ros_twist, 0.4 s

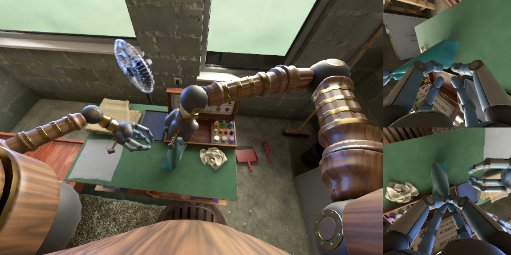R 426 100 1113, 7 28 -96, 87 45 20, 0, tips 0 -9 180, 10 0 182, 0 10 179, -13 4 180. L 432 264 993, -11 -69 -72, -61 61 -50, 34, tips 0 27 179, 27 0 179, 0 -26 179, -27 0 179. Camera 103 6 1708, 53 4 -85, 7 -100 0

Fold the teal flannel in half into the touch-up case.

right_twist: {linear: {x: 0.010, y: -0.019, z: 0.058}, angular: {x: 0.00, y: 0.00, z: 0.00}}
right_gripper: {position: 0.000}
right_thumb: {thumb_x: 0.000, thumb_y: 0.000, thumb_z: 0.000}
right_index: {index_x: 0.000, index_y: 0.000, index_z: 0.000}
right_middle: {middle_x: 0.000, middle_y: 0.000, middle_z: 0.000}
right_ring: {ring_x: 0.000, ring_y: 0.000, ring_z: 0.000}
left_twist: {linear: {x: -0.004, y: -0.010, z: 0.012}, angular: {x: -0.18, y: 0.05, z: 0.04}}
left_gripper: {position: 0.042}
left_thumb: {thumb_x: 0.000, thumb_y: 0.008, thumb_z: 0.000}
left_index: {index_x: 0.008, index_y: 0.000, index_z: 0.000}
left_middle: {middle_x: 0.000, middle_y: -0.009, middle_z: 0.000}
left_ring: {ring_x: -0.008, ring_y: 0.000, ring_z: 0.000}
